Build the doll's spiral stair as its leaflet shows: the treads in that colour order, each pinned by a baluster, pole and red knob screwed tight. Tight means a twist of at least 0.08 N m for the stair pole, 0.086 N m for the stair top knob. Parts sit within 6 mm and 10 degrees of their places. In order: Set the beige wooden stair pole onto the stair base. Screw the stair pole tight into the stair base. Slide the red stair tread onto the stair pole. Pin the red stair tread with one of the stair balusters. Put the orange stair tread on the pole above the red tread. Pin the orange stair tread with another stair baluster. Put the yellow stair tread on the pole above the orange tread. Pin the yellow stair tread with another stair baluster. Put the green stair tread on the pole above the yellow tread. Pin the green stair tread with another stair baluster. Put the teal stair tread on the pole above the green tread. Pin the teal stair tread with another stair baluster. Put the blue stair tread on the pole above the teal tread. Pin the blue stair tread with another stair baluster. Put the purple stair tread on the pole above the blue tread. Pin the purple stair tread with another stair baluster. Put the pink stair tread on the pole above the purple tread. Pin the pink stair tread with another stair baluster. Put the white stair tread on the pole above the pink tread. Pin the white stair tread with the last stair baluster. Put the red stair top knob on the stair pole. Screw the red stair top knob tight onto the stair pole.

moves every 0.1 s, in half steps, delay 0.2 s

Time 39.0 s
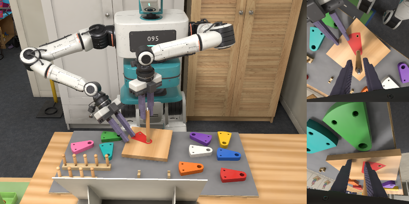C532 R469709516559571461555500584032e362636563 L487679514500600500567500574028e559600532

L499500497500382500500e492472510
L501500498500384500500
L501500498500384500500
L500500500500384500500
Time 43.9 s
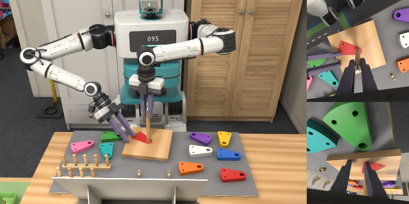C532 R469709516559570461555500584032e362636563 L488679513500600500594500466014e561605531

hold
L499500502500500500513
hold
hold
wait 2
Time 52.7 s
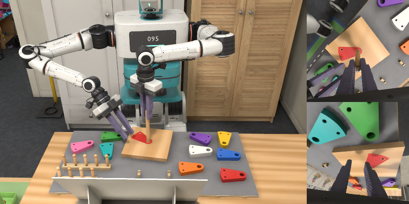C532 R468702511556576467550500586032e362632561 L488679513501600499575499434014e560608530

R446474428516462544495
R436472419517454553500
R427470411513448562500
R422468405507446567500e603452408
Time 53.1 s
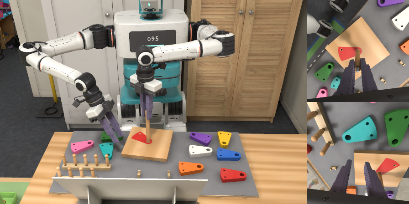C532 R457695497538592488527501596032e368624549 L488679513501600500575499434014e560608530

R420468400500446568500e605452424
R421466398493452564500e592456447
R424466399488458555500
R439472418487468540500
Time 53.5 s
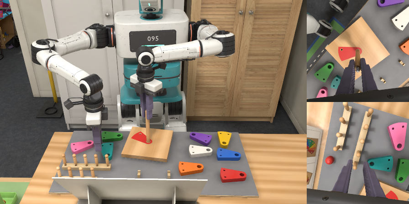C532 R441688476493600500486499599027e389614530 L488679513501600500575499434014e560607530

R458482442490480526500
R475490465494490515500
hold
R497502497
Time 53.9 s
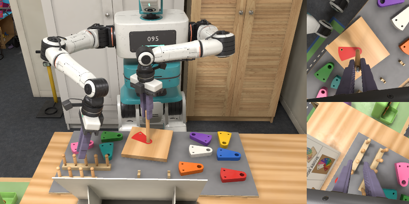C532 R430682460469595490466499594027e401609524 L488679513501600500575499434014e560608530

hold
hold
hold
L499498502500500500518
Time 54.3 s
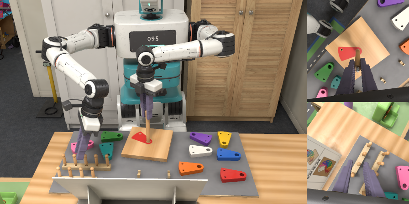C532 R429682459468594489465499594027e402609524 L488679513501600500575499434014e560608530

hold
hold
hold
hold
hold
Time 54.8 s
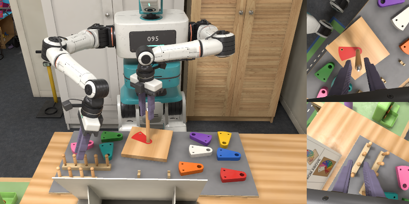C532 R429682460468594489465499594027e402609524 L487678514500600500575499434032e560608530

L504496501
L510482508500498500500
L518462515501490498500
L535442521503468497500e529458515
L552436521505448498500
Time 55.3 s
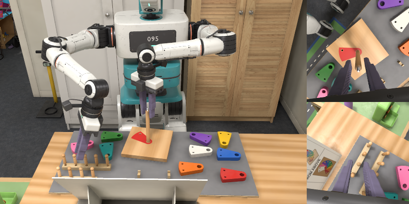C532 R429682459468594489465499594027e402609524 L489676515501600500576499435032e561607531

L566456507505438498500
L573486487507430498500
L573512470509420499500
L568530461509412499500
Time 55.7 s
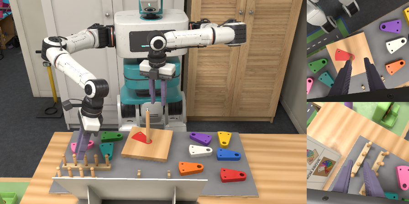C532 R429682460468594489465499594027e402609524 L501665517502600503596499470032e571599534

L562538459509410499500e546516515
L558538458508408501500e543514516
L554538458507408503500e543520516
L554538458507408505540e544520519
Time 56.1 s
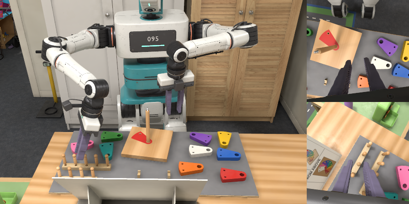C532 R429682459468594489465499594027e402609524 L516671509497599510593499537032e582602538

L552536458504408506540
L552536458502408507540
L553536456502408507540
L553536454500410506540
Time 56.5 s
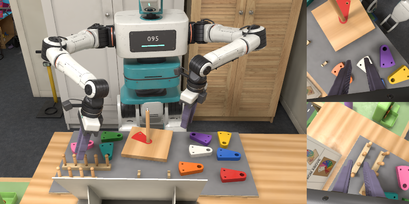C532 R429682459468594489465499594027e402609524 L527680499485599509546499589032e592606542

L553538454499410508540e538510529
L556538453497408507535
L559536450495408507500
L564540449493408506500
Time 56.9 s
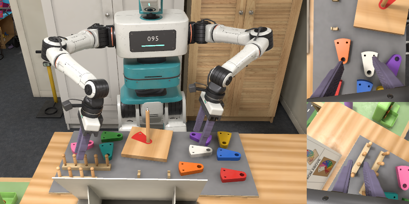C532 R429682459468594489465499594027e402609524 L540688489477597496478499597085e602610548

L570542445493408506500
L572544444492410505500
L577544443492412504500e499508497
L573542446493422502500e491506490
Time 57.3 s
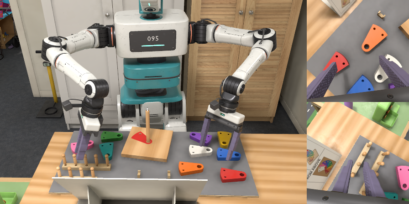C532 R429682460468594489465499594027e402609524 L554697477482596477420499559108e607613552

L557532457494444500500
L538522473496466499500
L518510487
L503502497498498499500
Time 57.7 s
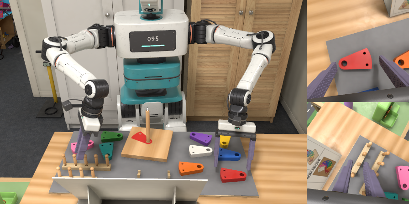C532 R429682459468594489465499594027e402609524 L568705467495594467401499512108e606615551

L498498499498500499500
L500498500
hold
R503502503 L500504500
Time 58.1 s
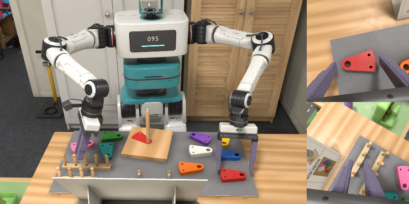C532 R429682460468594489465499594027e402609524 L570706466497594466400500509108e605616550

R512506513 L499516497
R527514525 L497526497500498500500
R543524539 L497532497
R555530553 L501530498
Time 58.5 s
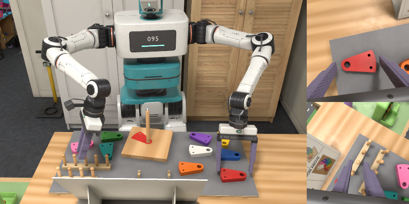C532 R431683461468594489465500594027e402610524 L569708465497594466400500509108e605617550

R562530557 L500520500
R557528553 L499512502500500500460
R542522541 L500506500500500500460
R526516527 L500502500500500500460
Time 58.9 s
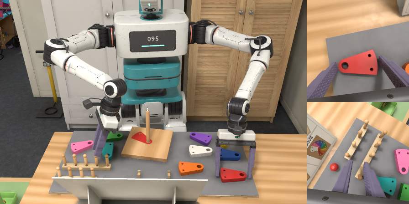C532 R443689473468594488465500594027e404611523 L569714465497594466400500508108e604620548

R513508511
L500498500500500500460
L500498500500500500490
L500492500500500500490
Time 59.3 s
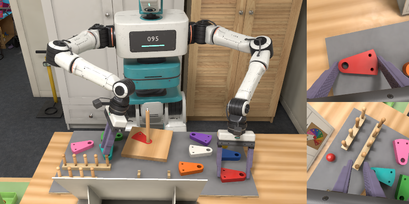C532 R448692477468594488465500594027e406612522 L569714465497594466400500508096e603620548

L500476500500502500490
L492452505
L473428516500506500500
L451414529500510500500e506450513
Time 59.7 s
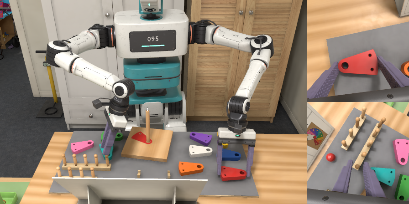C532 R448692477468594489465499594027e406612522 L569710465497594466400500509096e604619549

L429420542502512501500
L415432551502514501500
R500500500 L407440555500518500500
L404444556500522500500
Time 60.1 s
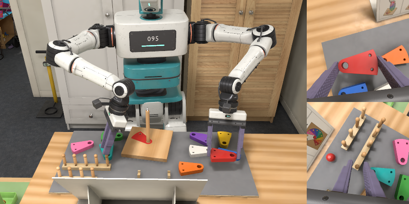C532 R448692477468594489465499594027e406612522 L557693473494594466401500516096e605609552

L400446557502522501500
L399448559502522501500e471462487
L401448559502522501500e466458487
L404446558502522501500
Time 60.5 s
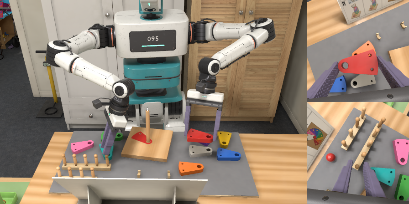C532 R448692477468594489465499594027e406612522 L535680485489594467405500532096e603602551

L402446557502524501500
L402446557500522500500
L404446558500522500500
L402448557501520503500
